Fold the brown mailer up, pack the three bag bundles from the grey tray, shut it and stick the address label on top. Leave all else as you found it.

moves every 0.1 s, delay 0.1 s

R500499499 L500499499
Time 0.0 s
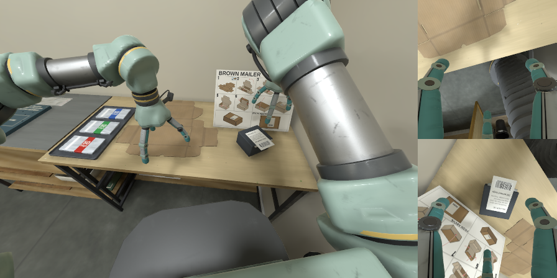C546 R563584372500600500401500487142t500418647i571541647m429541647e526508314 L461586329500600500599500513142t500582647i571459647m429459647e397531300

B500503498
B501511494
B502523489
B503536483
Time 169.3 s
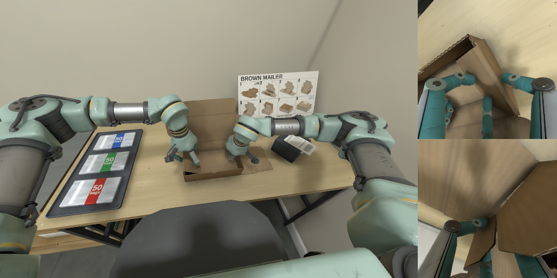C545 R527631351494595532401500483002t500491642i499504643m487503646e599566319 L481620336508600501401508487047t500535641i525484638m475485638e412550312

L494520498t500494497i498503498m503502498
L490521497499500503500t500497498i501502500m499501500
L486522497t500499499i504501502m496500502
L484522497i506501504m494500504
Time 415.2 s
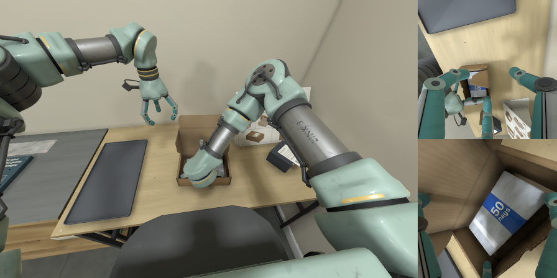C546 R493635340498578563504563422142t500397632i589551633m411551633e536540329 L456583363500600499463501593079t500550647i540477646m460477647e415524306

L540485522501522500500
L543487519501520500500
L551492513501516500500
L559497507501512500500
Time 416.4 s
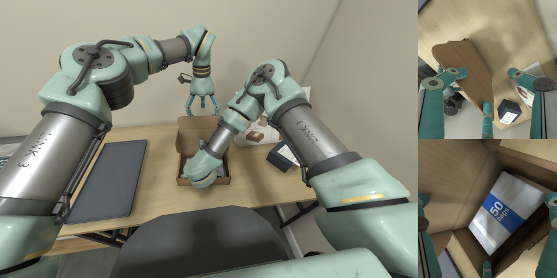C546 R493634339498577563503563423142t500397633i589551633m411550634e536540329 L494586367500600500497500600081t500549647i542477647m457477646e449528313

L501499470
Rt500499499m499502499 L501500470m500498500
Rt500498498m499503499 L501503471i500497500m500497500
Ri500502499 L501507472m500495501
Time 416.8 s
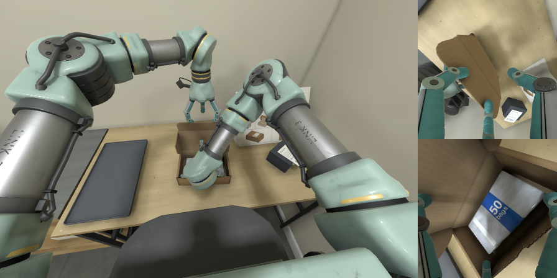C545 R493634339498577564503564424142t500400634i589550633m411550634e535540329 L494586359500600501497499600079t500549647i542479646m458479646e440526313

Rt500496497m499504498 L501510475i501494501m500494501
Rt500495497 L500513479m500493501
Rt500494497i501503499 L500514485i501493500m499492500
Rt500494496 L500516490i501494500
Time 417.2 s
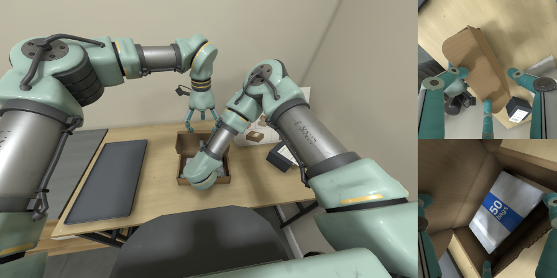C545 R493634340498577564503564423142t500400633i589551633m411551633e535540329 L494590352500600501497499600081t500549647i542476647m459476647e435527313

Rt500494496m499503498 L500516495m499494500
Rt500494496 L500516498m499496500
L500514500m499499500
Rt500497498m500501500 L500512500m499500500
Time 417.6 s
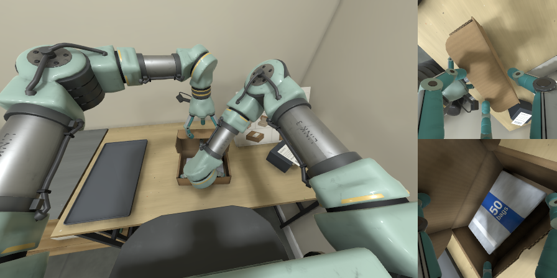C545 R493635340498578563503563423142t500397632i590553632m410552633e536540329 L494595351500600500497500600084t500549647i542473647m458472647e435530313

Rt500502501i496497503m505498503 L500510500i501499500m499501500
Rt500504502i495496504m506497504 L500508499m499502500
Rm505497504 Li502500500m499503500
Rt500503502
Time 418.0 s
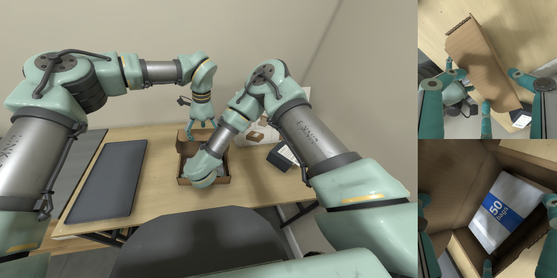C545 R493634340498578563504563422142t500400634i586550636m415549636e536540329 L494598351500600500497500600084t500549647i543473646m457473647e435532314

Rt500496498i504502497m496502497 Li501502501m499503500
Ri504502497 Lm500503500
Rt500495497
Rt500495497m497502497 Li501502500m501501500
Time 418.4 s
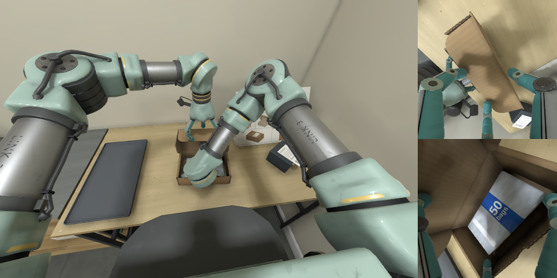C545 R493635340498578563503563422142t500399633i589551634m413550635e536540329 L494598351500600500497500600083t500549647i543475647m457476647e435532314

Rm497502497 Lm501500500
R501497499t500504504i495497503m504498503
R503494498498500500500t500512509i490494508m510495508
R506490497495501500500t500513510i490494508
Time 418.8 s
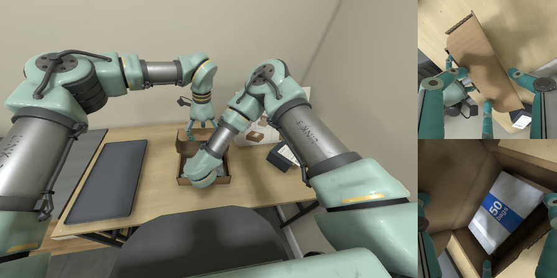C545 R493634340498578563503563422142t500401636i585549636m415549637e537539329 L494598351500600500497500600082t500549647i543476647m457476647e435532314

R508486495491501500500t500513508i489494508m511494508
R507484489488501500500t500511507i489494508m512493507
R504485475485501500500t500510504i489494505m511493505
R503488461483500499500t500508503i490494503m510494503
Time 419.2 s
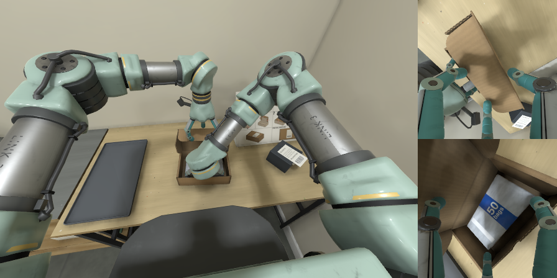C545 R495629334499587550502550413142t500418646i570541646m430540646e544535329 L494598351500600500497500600082t500549647i543475647m458475646e435532314

R509491452482500499500t500507501i490494501m510494501e515495500
R521494452481500499500i489495500m511495500
R537496461481500499500t500505500i490495500m510495500
R551497473481500500500t500508500i490495500m510495500
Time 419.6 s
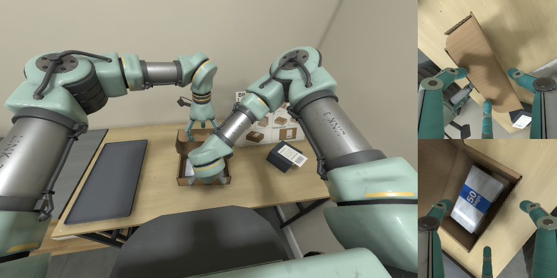C545 R504628319500596530503530405122t500425647i558533647m443533647e553534329 L494598351500600500497500600082t500549647i543475646m457476647e435532314

R561498486482500500500t500510500i490494500m510494500e582500491
R566498496483501500500t500509500i490494500m510494500e585497482
R566498504485500499500t500508500i490494500m510494500
R563497511487500499500t500508500i490494500m510494500e583503470 Li500501500
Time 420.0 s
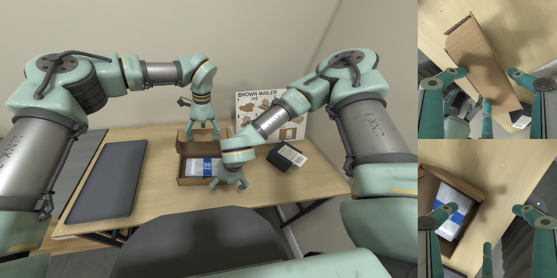C545 R523628316500599512503512401099t500436647i547527647m453527647e581533324 L494598351500600500497500600083t500549647i544475647m458475646e434532314

R561495518490500499500t500509500i496498500m504498500e575510467 Li499502500
R556495526492500500500t500509500i496498500m504498500e567516466
R543496536495500501500t500510500i496498500m503498500e543512475
R527497547497500502500t500510500 L499501497i498502500
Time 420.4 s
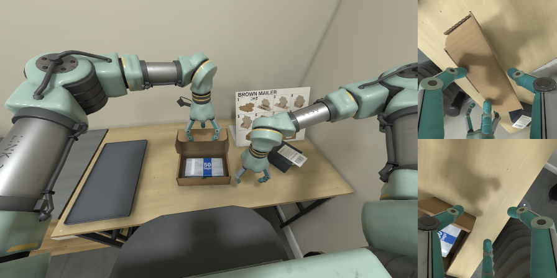C545 R544626327499600501502501400080t500449647i541523647m460523647e605537313 L494598351500600500497500600082t500549647i544476647m458476646e434532314

R512497557499500503500t500499500m503498500 L499503491
R503497563499500503500t500510498i483490496m516490496 L498506484
R498498564500500504500t500504500i499500500m501500500 L499508479m499500501
R493499564500500504500i503501500m497502500 L499509479
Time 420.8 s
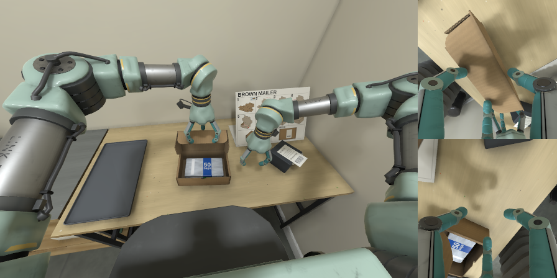C545 R546626346495600499502499400061t500456646i531518645m469518645e604539313 L494600347500600500497500600082t500549647i542476646m457476647e432532314

R487500562501500503500t500499500 L500509481i499500501
R478501559 L500510483
R468502552 L500510485
R459503541 L499510486m500499499
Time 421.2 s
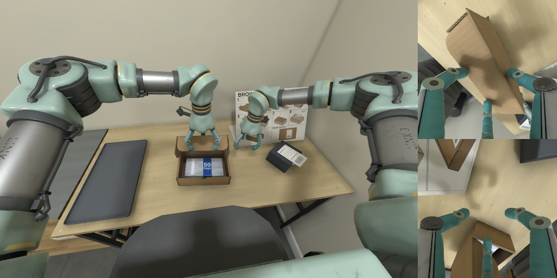C546 R540627367492600499502499400073t500455646i539522646m461522646e592542322 L494603341500600500497500600082t500549647i542476647m457476647e430534314

R448504525 L499510487
R441505511 L499511487i499499500
R437510500 L500511487
R439514496 L500512487
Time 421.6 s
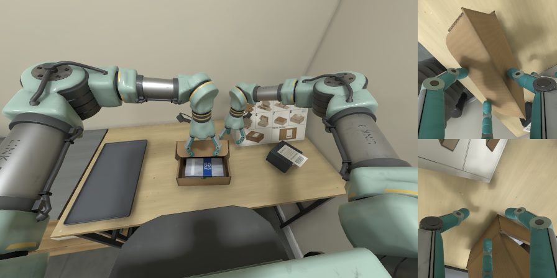C546 R521629373492600499502499400074t500455646i539522646m461522646e574546328 L494607337500600500497500600082t500549647i541475647m457475646e429536314

R449519492 L500515487i501500499m500501500
R462521490 L500517487
R479520487 L500513489i498502500m502502500
R491516487 Lt500493500i493505500m507504500
